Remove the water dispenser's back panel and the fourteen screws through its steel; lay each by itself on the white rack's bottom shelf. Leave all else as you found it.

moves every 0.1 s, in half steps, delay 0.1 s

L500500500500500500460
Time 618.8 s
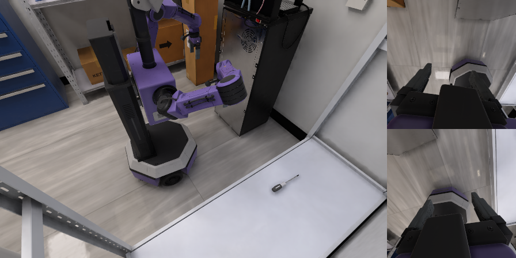C549 R536685465500600500539500408094e531602386 L497663564500600500538500408094e449571506

L496524485498508506460e501498513
L491558464496520516462e504496535
L488588442494532523500e508496557
L485602428492540524500e518502557
L487598419490544520500e524508545
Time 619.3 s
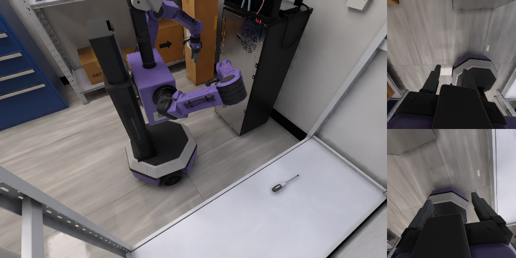C549 R536685465500600500539500408094e531602386 L495672558491600498528501404052e449571510

L487592412490546517500e527510541
L489582409488548513500
L492574405487548508500
L496564403486548502500
L498556400485548497500
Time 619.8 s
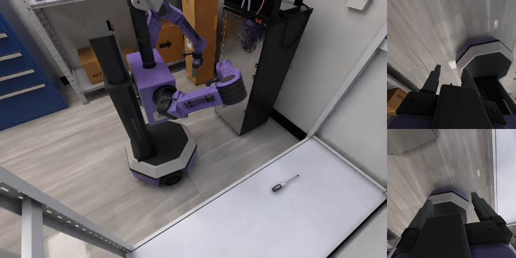C549 R536685465500600500539500408094e531602386 L494689541480598496496495400052e454573518

L500546397483548493500
L502536395481548489500
L503524414483538490500
L503512445
hold
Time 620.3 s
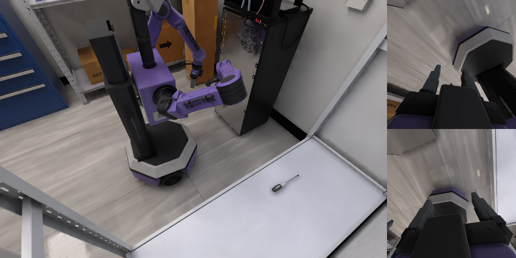C549 R536685465500600500539500408094e531602386 L494698522482598491466486407052e457574519

hold
hold
hold
B501500500
B510500501
B525500501
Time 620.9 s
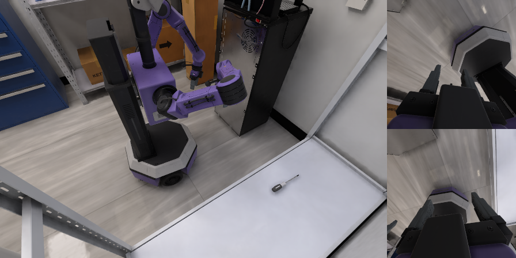C549 R536685465500600500539500408094e531602386 L494698520483598490464484408052e457574520

B540500502
L503504502 B550500503
B554500504
B551500504
B542500503
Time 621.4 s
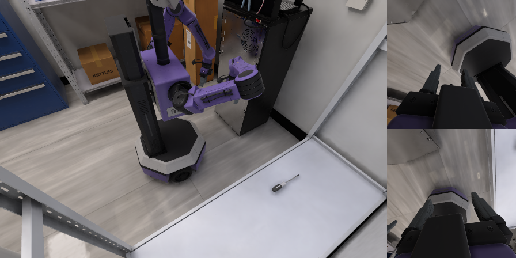C549 R555685474500600500539500408094e551602395 L513698529483598490464484408052e476574528

B528500502
hold
hold
hold
hold
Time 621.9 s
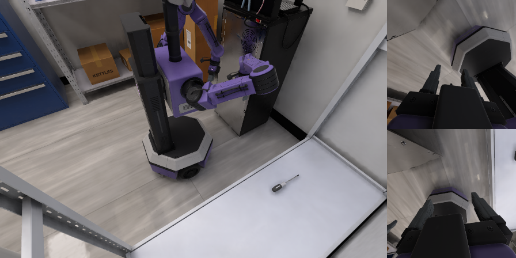C549 R566685480500600500540500408094e563602401 L524698534483598489465484408052e487574534

L502502501500502500500
L500500500
hold
hold
hold
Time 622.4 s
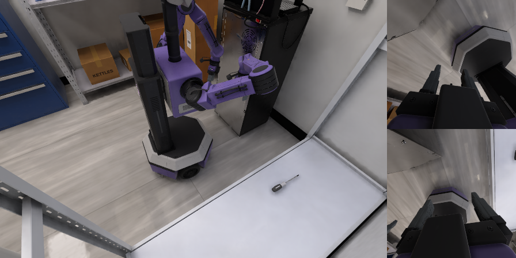C549 R566685480500600500540500408094e562602400 L524698534483598490464484408052e487574534

R500506500 L500506500
R500516500e500516500 L500516500e500516500
R500528500e500528500 L500528500e500528500
R500542500e500542500 L500540500e497542500
R500552500e500550500 L500552500e502550501
R500564500e503558502 L500564500e509558501
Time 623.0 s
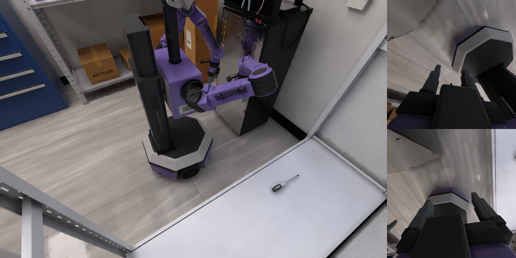C549 R566688480500600500540500408094e563606400 L524701534483598490464484408052e487578534

R500566500e503560502 L500566500e509560501
R500562500e502558501 L500562500e504558501
R500556500e500556500 L500558500e500556500
R500556500e500556500 L500556500e500556500
R500554500e498556499 L500554500e498556499
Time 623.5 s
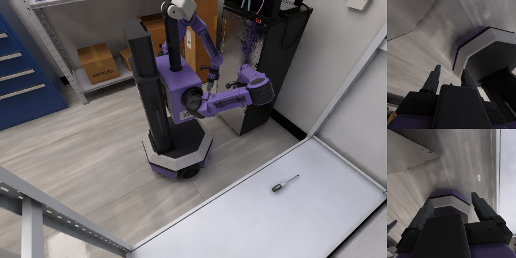C549 R566701480500600500540500408094e563617401 L524714534483598490464484408052e488589534

R500556500e500556500 L500554500e498556499
R500556500e500556500 L500556500e500556500
R500556500e500556500 L500556500e500556500
R500556500e500556500 L500558500e502556501
R500554500e500556500 L500556500e500556500
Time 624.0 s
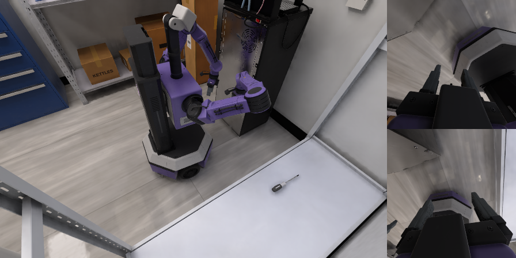C549 R566712480500600500540500408094e563628401 L524725534483598490464484408052e488600534

R500556500e500556500 L500556500e500556500
R500554500e498556499 L500554500e497554500
R500554500e498556499 L500554500e497556500
R500556500e500558500 L500556500e497556500
R500558500e500558500 L500558500e500558500
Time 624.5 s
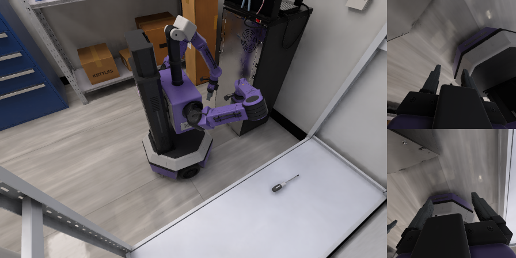C549 R566723480500600500540500408094e563640401 L524736534483598490464484408052e488611534

R500558500e500558500 L500558500e500558500
R500558500e500558500 L500558500e500558500
R500556500e500558500 L500556500e498558499
R500554500e498558499 L500554500e497556498
R500548500e497556498 L500548500e492554497
